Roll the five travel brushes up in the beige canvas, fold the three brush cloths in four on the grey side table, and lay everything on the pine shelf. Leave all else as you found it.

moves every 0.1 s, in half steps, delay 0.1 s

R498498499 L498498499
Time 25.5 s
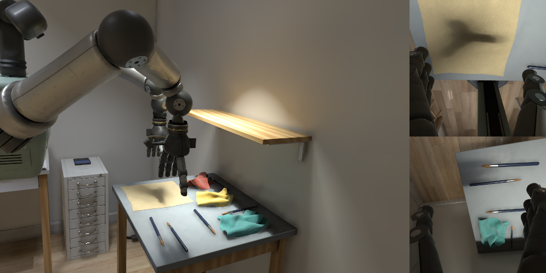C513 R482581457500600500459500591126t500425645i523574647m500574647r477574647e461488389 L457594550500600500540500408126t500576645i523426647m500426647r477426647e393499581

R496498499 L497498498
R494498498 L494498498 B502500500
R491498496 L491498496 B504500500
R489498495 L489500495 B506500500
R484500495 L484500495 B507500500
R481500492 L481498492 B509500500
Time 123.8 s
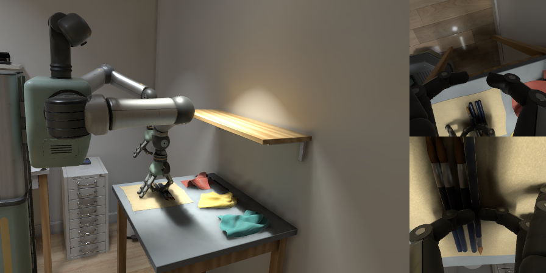C513 R458635559500600500410500456003t500487629i523588640m500508631r477585643e481534496 L444611620510598514598488514022t500521629i523397629m500481630r477397629e374513636

Rt500492501m500511500r500514489
Rt500492502i500509493
Rt500493501r500506495
Ri500505496r500505496
Rt500496500i500505496
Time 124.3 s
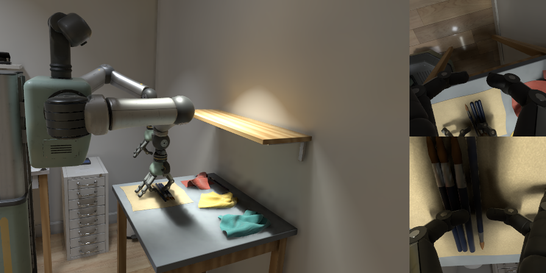C513 R459635559500600500410500456022t500479629i523594636m500519630r477596635e480534496 L444611620510598514598488514022t500521629i523397629m500481630r477397629e374513636

Rr500504497
Rr500504496
Ri500504497
Rt500500501i500504497
Rt500501501i500504497
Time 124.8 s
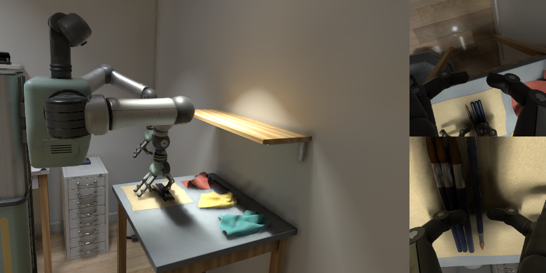C513 R459635559500600500410500456025t500476629i523598634m500519630r477601630e480534496 L444611620510598514598488514022t500521629i523397629m500481630r477397629e374513636

Rt500502501i500504496
hold
Rt500502500
Rt500502500
hold
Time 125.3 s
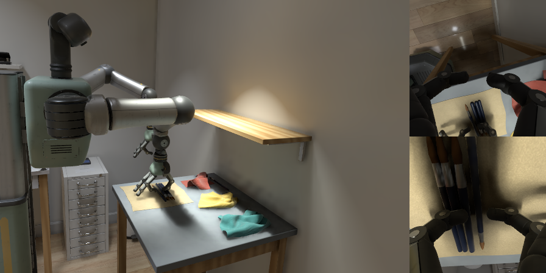C513 R459635559500600500410500456023t500478629i523602630m500519630r477602629e480534496 L444611620510598514598488514022t500521629i523397629m500481630r477397629e374513636

hold
hold
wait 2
Lt500501501m500499501
Lt500510510m500490509
Lt500528518m500471517
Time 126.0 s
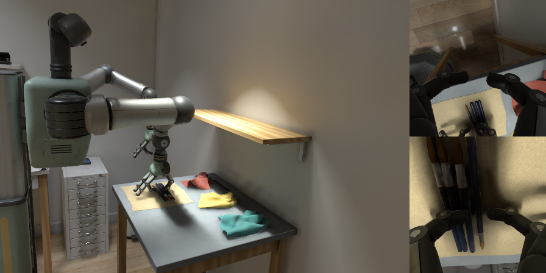C513 R459635559500600500410500456022t500480629i523602629m500519630r477602629e481534496 L444611620510598514598488514022t500521629i523397629m500481630r477397629e374513636

Lt500542517m500455516
Lt500545508m500459508
Lt500531501m500472500
Lt500519497m500485498
Rt500500501
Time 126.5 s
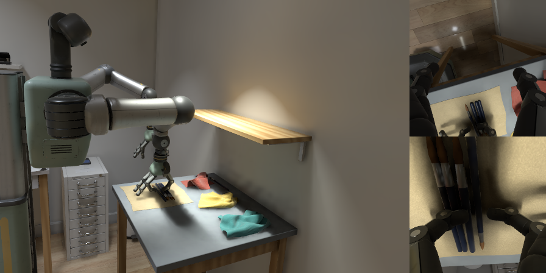C513 R459635559500600500410500456022t500480629i523602629m500519630r477602629e481534496 L444611620510598514598488514116t500567647i523397629m500433648r477397629e374513636

Lm500497499
R501492496 L501498496t500499499m500503499
R503474492 L507500493502504501500t500495500m500507500
R506456480e507464486 L515504488503506502500t500491500m500509500
R511446462t500500499e516446468 L521506483503510502500t500490500m500510500
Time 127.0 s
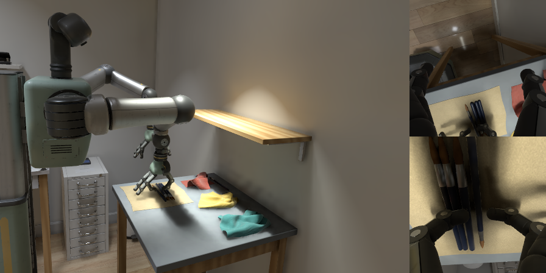C513 R459634559500600500410500456022t500480629i523602629m500519630r477602629e481532495 L444611620510598514598488514126t500573645i523397629m500428647r477397629e375512635

R516450443e522446452 L525504480504510501500t500490500m500511500
R518462428500502500500 L525506480506510502500t500492499m500511499
R517476423 L525506480505510503500t500494499m500511499
R518482421 L525506480503512502500t500495499m500511500
R519482419 L524506482503512502500t500494499m500511500
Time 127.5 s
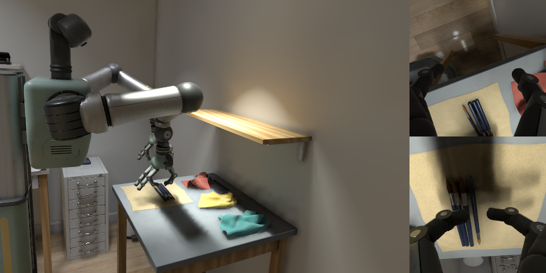C513 R463622543500600500410500457022t500480629i523602629m500519630r477602629e488521481 L451613615509598517599490504096t500559645i523397629m500446646r477397629e386511632

R518480421 L524506482506510502500t500493500m500512501
R517480423500502500500 L525506480506510502500t500491500m500512500
R518482421 L525506480503512502500t500491500m500512500
R518482418e510482423 L524506482503512502500t500491500m500512500e537510488
R518482418497502501500 L524508482506510502500t500491500m500512500e538518489
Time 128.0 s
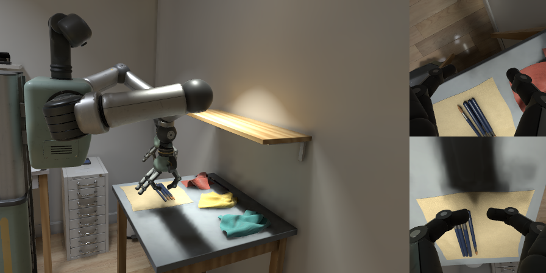C513 R468617522500600501410501457022t500480629i523602629m500519630r477602629e494518459 L458616611509597520599492493070t500550645i523397629m500462647r477397629e396510629

R519482419 L525508483506510502500t500491500m500505500
R518482421 L525508483503510502500t500491500m500505500
R518480421 L527506482503510502500t500490500
R518482418e485480414 L524506482504508501500t500489500
R518482421500502500500e476468420 L523508484504508501500t500495500
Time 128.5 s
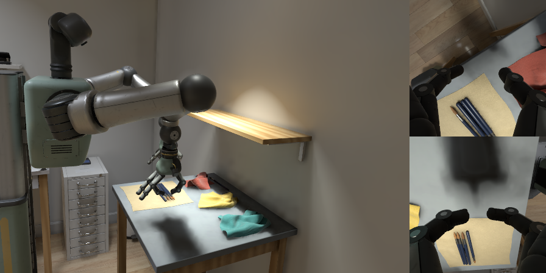C513 R474612501500600500409500458022t500480629i523602629m500519630r477602629e494514436 L466618607509597523598495483048t500539645i523397629m500473647r477397629e405513625

R518482421e474480416 L523510487502508501500t500497499i500502502m500507498r500502502
R518484421e472498415 L523510487502508501500t500499500i500500501m500501500r500501500
R521488421 L526510486502508501500t500495500m500499500
R522490419 L526510486502508501500
R522492419 L525510488502506501500t500498500m500498500
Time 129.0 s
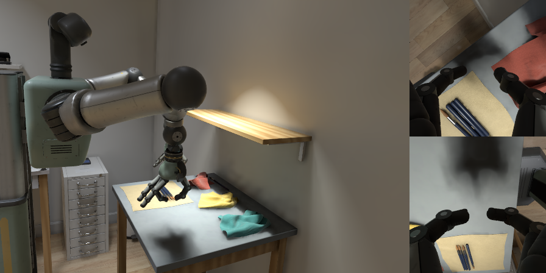C513 R479609479500600501409500459022t500480629i523602629m500519630r477602629e486511411 L473621603509596525597497475039t500532645i523397629m500476646r477400631e413514620

R524492420 L523510487503506499500t500498499m500505499r500497497
R523494422 L523510487503506499500t500499500m500499500r500496496
R522494423e454522436 L523510487502506501500t500498500m500502500
R523494422 L525510488502506501500m500497501r500496496
R522494423497502501500 L524510489502508501500
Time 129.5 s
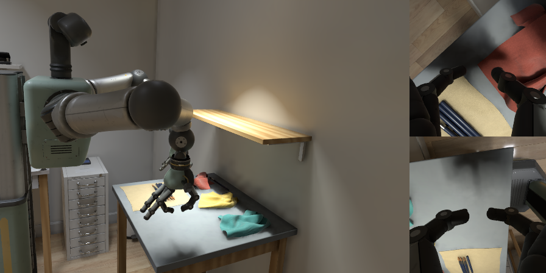C513 R486607458500600501409500459022t500480629i523602629m500519630r477602629e473518388 L480624599510596526595499470035t500529645i523399630m500476646r477402633e420517615

R518494433e461516460 L518508490502506501500
R515494445498500499500e465496472 L515508491502504501500
R511494457e473492482 L512506493503504499500r500496496
R507496471e483494489 L507504497
hold
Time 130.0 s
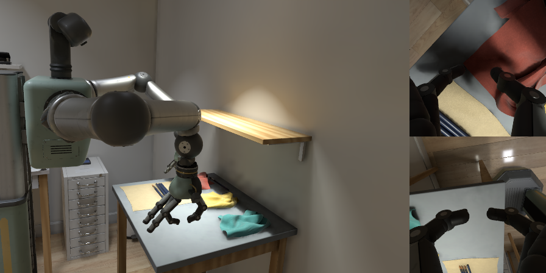C513 R491606441500600501409500459022t500480629i523602629m500519630r477602629e462522376 L486627596510596528594500465036t500528645i523399630m500474647r477402634e426519610

hold
hold
R497498501 Lr500496497
hold
hold
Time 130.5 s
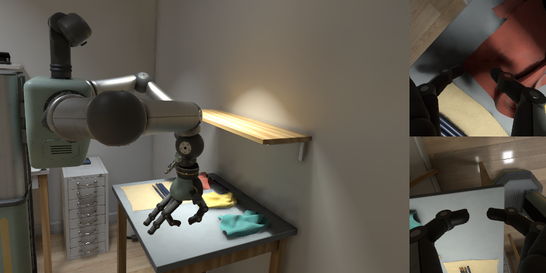C513 R492606439500600500409500459022t500480629i523602629m500519630r477602629e461522375 L486627596510595528593500464036t500528645i523399630m500474647r477403634e426519609

Lr500496496
L496498502
Lr500496497
hold
hold
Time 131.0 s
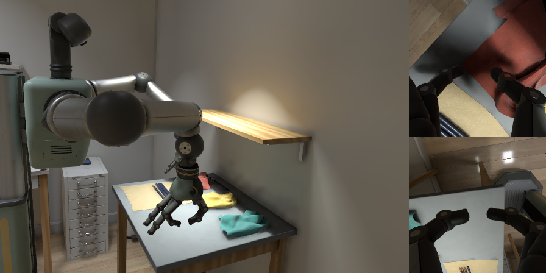C513 R492606439500600500409500459022t500480629i523602629m500519630r477602629e461522375 L486627596510595528593500464036t500528645i523399630m500474647r477400631e426519610

L499502502r500499499
L500508500
L498510499
L497510501
L499510502498502499500
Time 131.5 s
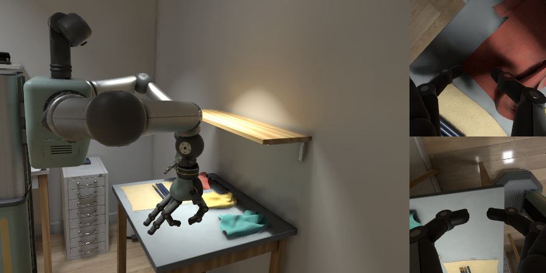C513 R492606439500600500409500459022t500480629i523602629m500519630r477602629e461522375 L486629596510595528593500464036t500528645i523399630m500474647r477398629e426520609

L499508502
L499508502
L497510501
L498510499e503522502
L497510501e502526504
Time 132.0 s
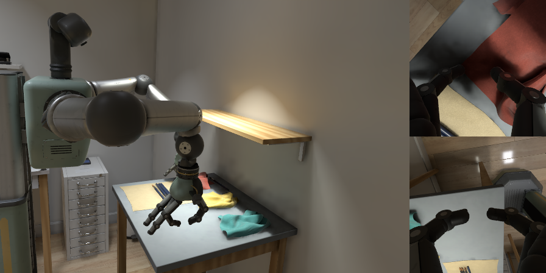C513 R492606439500600500409500459022t500480629i523602629m500519630r477602629e461522375 L486632596511596527593500464036t500527645i523399630m500474647r477398629e426522610

L496510502e499520504
L497510501
L497508501
L497508501
L497498501
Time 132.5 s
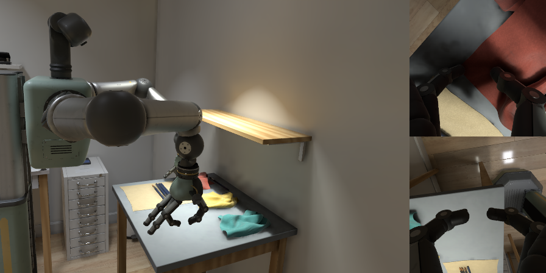C513 R492606439500600500409500459022t500480629i523602629m500519630r477602629e461522375 L486634596511596527593500464036t500527645i523399630m500474646r477398629e426526611

hold
hold
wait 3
Lt500498500m500503500
Lt500496500m500505500
Lt500496500m500505500
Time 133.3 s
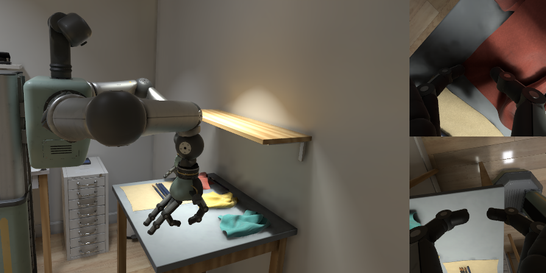C513 R492606439500600500409500459022t500480629i523602629m500519630r477602629e461522375 L486634596511596527593500464035t500527645i523399630m500475647r477398629e426526611

Lt500496500m500505500
Lt500496500m500505500
Lt500496500m500505500
L499500502t500496500m500505500
L499502502t500496500m500505500
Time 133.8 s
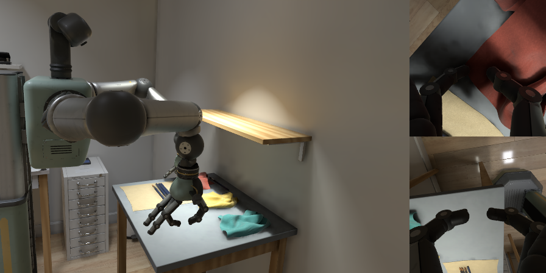C513 R492606439500600500409500459022t500480629i523602629m500519630r477602629e461522375 L486634596511596527593500464022t500521645i523399630m500482647r477398629e426526611

L497504501t500496500m500505500
Lt500496500m500505500
Lt500496500m500505500
Lt500496500m500505500
L497504501499500502500t500496500m500505500
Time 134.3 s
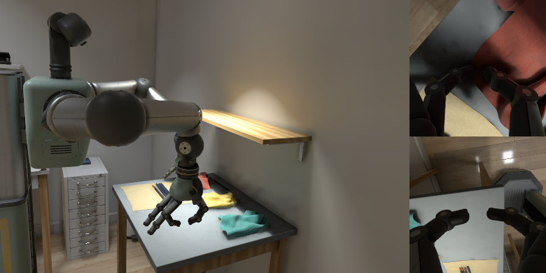C513 R492606439500600500409500459022t500480629i523602629m500519630r477602629e461522375 L486634596511596527593499464011t500517645i523399630m500488647r477398629e426526611

Lt500496500m500505500
Lt500496500m500505500
Lt500496500m500505500
Lt500496500m500505500
Lt500496500m500505500
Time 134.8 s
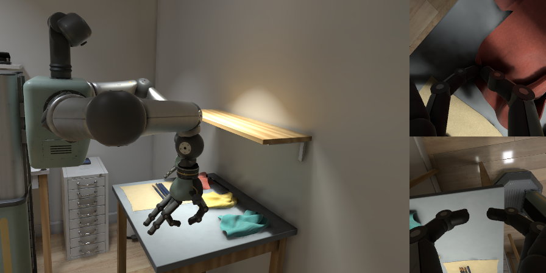C513 R492606439500600500409500459022t500480629i523602629m500519630r477602629e461522375 L487634596511596527593500464000t500513645i523399630m500495647r477398629e426526611

Lt500496500m500505500
Lt500495500
Lt500494500
hold
Lt500495498m500507497
L494504501t500488494i500501501m500519490r500504503
L493504503t500481490i500504503m500529482r500506505
Lt500478488i500507506m500533478r500506505
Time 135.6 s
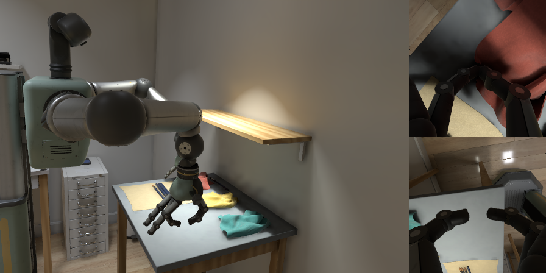C513 R492606439500600500409500459022t500480629i523602629m500519630r477602629e461522375 L487634596511596527593500464000t500509645i523399631m500498648r477400631e426526611

L496504502i500507506r500506505
Li500506505r500506505
Li500506504r500507505
Li500505503r500507504
Lr500505503
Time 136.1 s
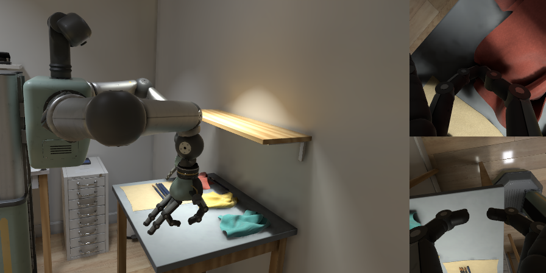C513 R492606439500600500409500459022t500480629i523602629m500519630r477602629e461522375 L486634596511596527593500464000t500509645i523409639m500498647r477409638e426526610

Lr500506504
Li500497498r500507504
Lr500506503
Lr500502501
Lr500503501
Lr500504502
Lr500503501
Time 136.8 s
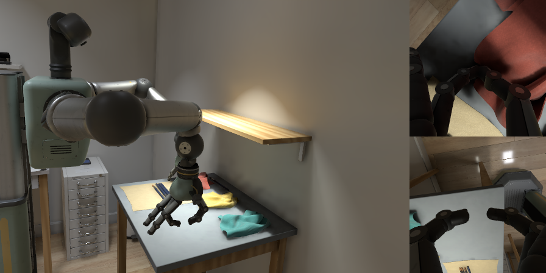C513 R492606439500600500409500459022t500480629i523602629m500519630r477602629e461522375 L486634596510596527593500464000t500509645i523414642m500498647r477419644e426526610

Lr500504502
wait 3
L494494498502502497500
L491488496505502496500
L489480495506504494500
L487472494507506493500t500481490i500497498m500530480
L486468493509506494500t500479489m500532478r500501500
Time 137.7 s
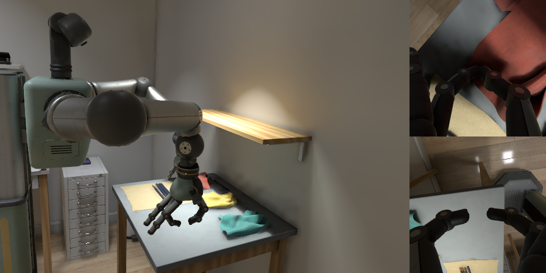C513 R492606439500600500409500459022t500480629i523602629m500519630r477602629e461522375 L485632596513595529592499462000t500509645i523414642m500498647r477422645e426524611

L486468493509506494500
L488472492507506493500t500493497m500510494r500500499
L489476495506504494500i500494496m500508495r500493497
L492482497505502496500i500492494m500510494r500489495
L494486498504502498500t500490495i500498498m500515491r500500501
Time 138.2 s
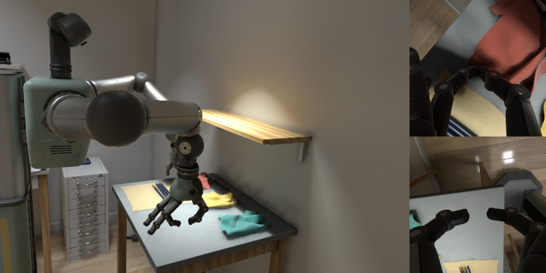C513 R492606439500600500409500459022t500480629i523602629m500519630r477602629e461522375 L482624594521591535590496457000t500509645i523413642m500496648r477422645e424519612

L496490499t500493497i500503502m500511494r500507503
L496496499t500498499i500502501m500503498r500505503
Lt500498499i500496497m500504498r500499499
Li500492495r500494496
L499498502500502500500t500499498i500494496m500504497r500493496
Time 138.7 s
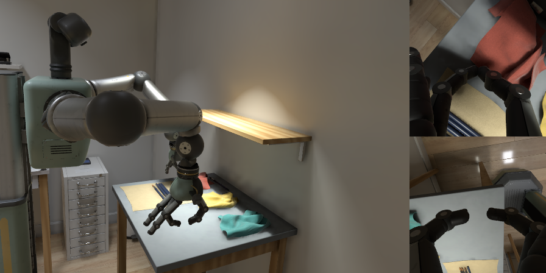C513 R492606439500600500409500459022t500480629i523602629m500519630r477602629e461522375 L482622593522590537590496456000t500509645i523416643m500495647r477420645e424518611

L504496498501506498500t500503499i500494496m500498498r500491494
L508494496505510496500t500511500i500491493m500488500r500486491
L510494492508516496500t500516501i500485488m500481501r500485489
L515492491511520495500t500515501m500483501r500487490
L515490491511520495500t500510500i500488490r500493495
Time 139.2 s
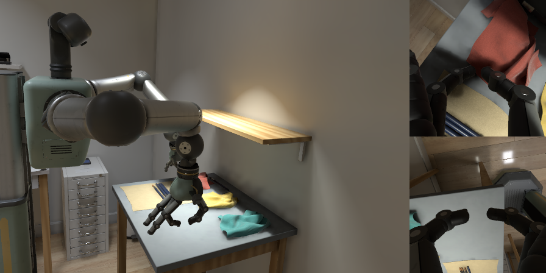C513 R492606439500600500409500459022t500480629i523602629m500519630r477602629e461522375 L484622592526589538586496449012t500516644i523408638m500486647r477405635e424517611

L515490491509520494500i500494495r500496497
L515490491509522494500t500502500m500499500
L515490491510522492500i500497497
L515490491510522492500i500499499r500498498
L518492490509520494500t500499500i500499499m500501500
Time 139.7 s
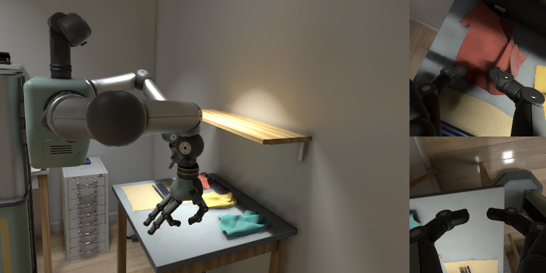C513 R492606439500600500409500459022t500480629i523602629m500519630r477602629e461522375 L489619590539583539574497433032t500526645i523398630m500476647r477400631e425516609

L520494492509520494500i500498498
L523496491509522494500
L527500492507522493500
L532504492504522493500e493528517
L529504493503520495500
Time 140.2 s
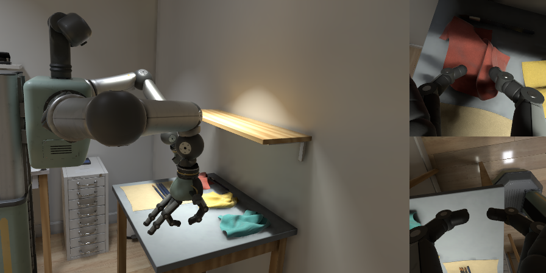C513 R492606439500600500409500459022t500480629i523602629m500519630r477602629e461522375 L496618587551578537559500419031t500525645i523399631m500477647r477399630e426516608

L525506495503518495500
L520504494503514495500
L514502497502510497500
L506500499
hold
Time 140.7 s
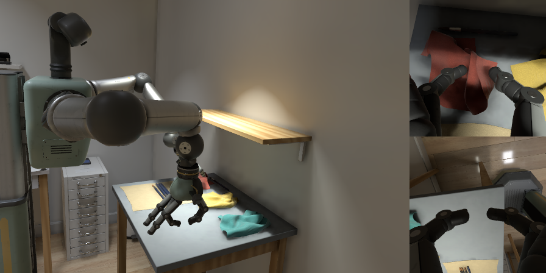C513 R492606439500600500409500459022t500480629i523602629m500519630r477602629e461522375 L504620585559574531546501411030t500525645i523399631m500477647r477399630e425520611

L497500501498500499500
hold
hold
L501504498t500499500i500498498m500503500r500499499
L504510498t500495500m500505500
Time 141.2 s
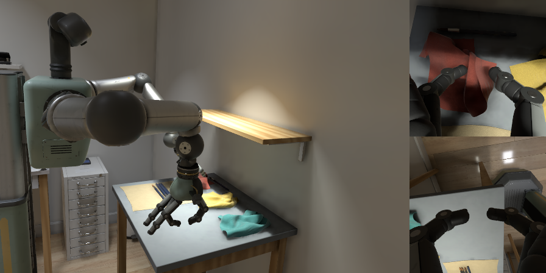C513 R492606439500600500409500459022t500480629i523602629m500519630r477602629e461522375 L504620585560574530545500411030t500525645i523399631m500477647r477399630e424520611

L506518499t500495499i500499499m500508498
L506520502t500499500i500498498m500502500
L506524502t500498500r500498498e503522499
L503524502t500494498i500499499m500509497r500499499e502532504
L501522503t500500501i500497498m500499500r500498498e497534508
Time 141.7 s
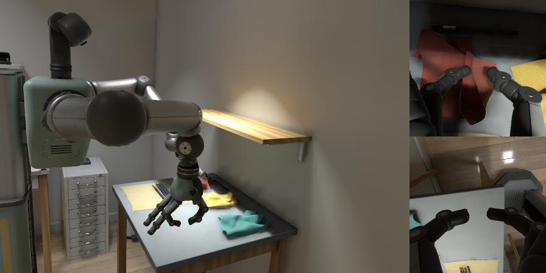C513 R492606439500600500409500459022t500480629i523602629m500519630r477602629e461522375 L506624585560574530545500411021t500522644i523400631m500483646r477400631e426524610

L501518503t500500501i500496497m500499500r500497497e499526504
L501514503t500501501i500497497e502518501
L500508500r500496496e500512500
L497504501
Li500497498
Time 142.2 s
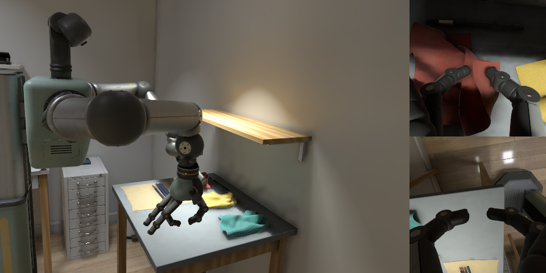C513 R492606439500600500409500459022t500480629i523602629m500519630r477602629e461522375 L507630585560574530545500411020t500520645i523399631m500482646r477400632e426530611

hold
Li500497498
Lt500498500i500499499m500501500r500497498
Lt500495500m500504500
L498498503t500495500
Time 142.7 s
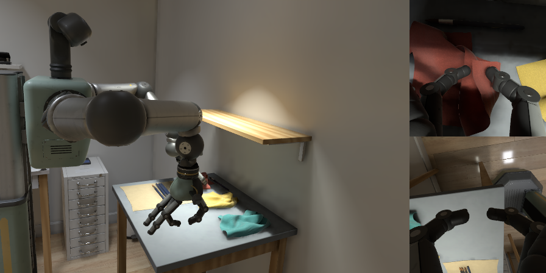C513 R492606439500600500409500459022t500480629i523602629m500519630r477602629e461522375 L507630585560574530545500411020t500520645i523396628m500482646r477400631e426530612

L497498505t500495500m500504500
L497498505t500495500m500504500
L497498505500502500500t500495500m500504500
Lt500495500m500504500
L496498502500500500500t500495500m500504500
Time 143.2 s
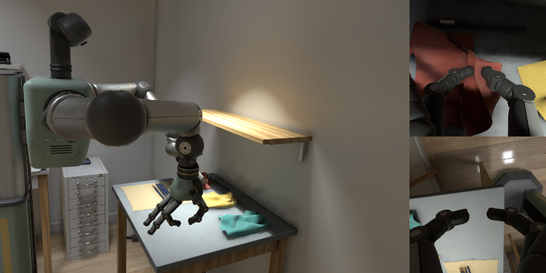C513 R492606439500600500409500459022t500480629i523602629m500519630r477602629e461522375 L507630586560574530545500411008t500513645i523400631m500488646r477398629e425530612

Lt500495500m500504500
Lt500495500m500504500
Lt500495500m500505500
Lt500494500m500505500
Lt500493499m500506499
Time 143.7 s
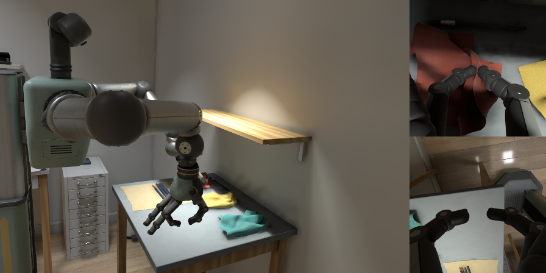C513 R492606439500600500409500459022t500480629i523602629m500519630r477602629e461522375 L506630586560574530545500411000t500508646i523400631m500491647r477398629e425530612

Lt500497499m500503499
Lt500487493i500499499m500519491r500502502
Lt500478487i500502502m500532481r500506505
Lt500471482i500505504m500541471
Li500507506r500506505
L496496499i500507506m500541472r500506505
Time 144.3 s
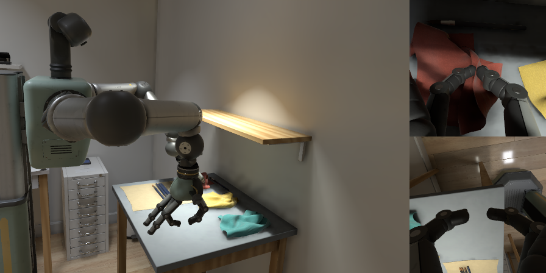C513 R492606439500600500409500459022t500480629i523602629m500519630r477602629e461522375 L506630586560574530545500411000t500506646i523403634m500491648r477402633e425530612

L492490497i500507505r500506505
L489482495r500507505
L487476494
L487474494
L487474494r500503502
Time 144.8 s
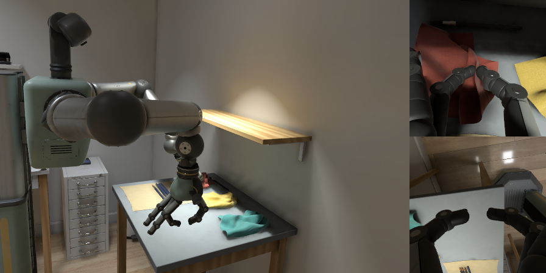C513 R492606439500600500409500459022t500480629i523602629m500519630r477602629e461522375 L504626585560574530545500411000t500506646i523414642m500491648r477411640e424528613

L486476493r500503502
L486476493r500503502
L487476494r500501501
L487478494500498500500
L489484495
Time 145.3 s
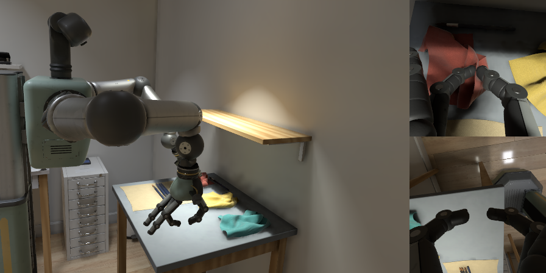C513 R492606439500600500409500459022t500480629i523602629m500519630r477602629e461522375 L501620583560574530545500411000t500506646i523414642m500491648r477413642e423524613

L491486496r500498499
hold
hold
L497498501
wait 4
L489488495
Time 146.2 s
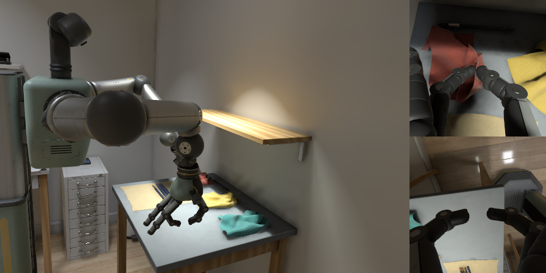C513 R492606439500600500409500459022t500480629i523602629m500519630r477602629e461522375 L500618582559574531546500411000t500506646i523414642m500491648r477412641e423522613

L481476490501502498500
L474464485
L469458485502504497500
L468454484
L466454482501504498500
